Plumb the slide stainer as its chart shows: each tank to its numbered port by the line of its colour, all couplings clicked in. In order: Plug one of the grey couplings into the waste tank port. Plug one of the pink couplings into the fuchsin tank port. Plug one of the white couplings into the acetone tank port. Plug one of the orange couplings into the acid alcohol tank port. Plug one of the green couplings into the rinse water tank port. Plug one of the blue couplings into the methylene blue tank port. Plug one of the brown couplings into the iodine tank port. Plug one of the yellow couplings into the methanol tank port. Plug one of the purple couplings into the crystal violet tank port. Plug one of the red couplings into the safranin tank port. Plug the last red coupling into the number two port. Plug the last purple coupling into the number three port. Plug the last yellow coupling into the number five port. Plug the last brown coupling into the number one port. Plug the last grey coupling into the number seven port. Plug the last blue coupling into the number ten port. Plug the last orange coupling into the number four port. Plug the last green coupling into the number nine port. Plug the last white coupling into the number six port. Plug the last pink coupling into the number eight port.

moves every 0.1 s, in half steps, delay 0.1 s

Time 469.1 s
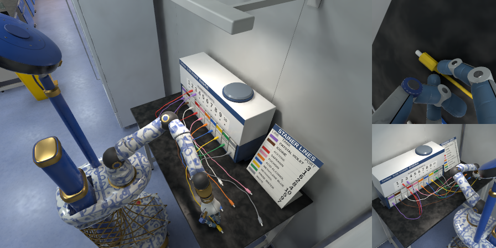C545 R530760341529587459449550570021t500528602i512507646m488507647e475678435

R500506500
hold
Rt500500501i501502502m499503501
Ri501503503m499505502
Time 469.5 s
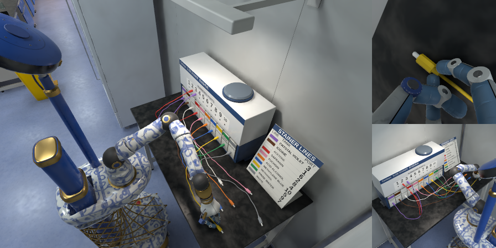C545 R530761341529586459449550570019t500528602i511505646m489505646e476679435

Ri502504503m499506502
Ri503505503m498507502
Ri495500500m507500499
Rt500500499i484492490m518492489
Rt500500498m517492489
Ri487496491m514495491
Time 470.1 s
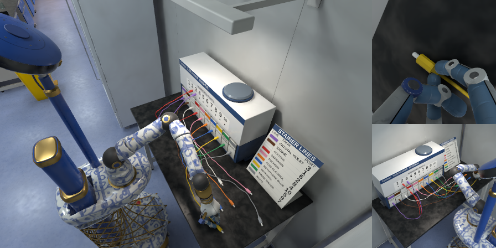C545 R530761341529587459449550570016t500528602i509504646m491505646e476679435

Ri487500493m513499493
Rt500500501i488501494
hold
hold
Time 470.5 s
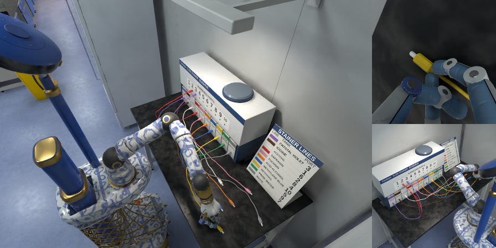C545 R530761341529587459449550570014t500528601i509501645m492502644e476679435

hold
hold
R499482502500498500500
R498462509500494500500
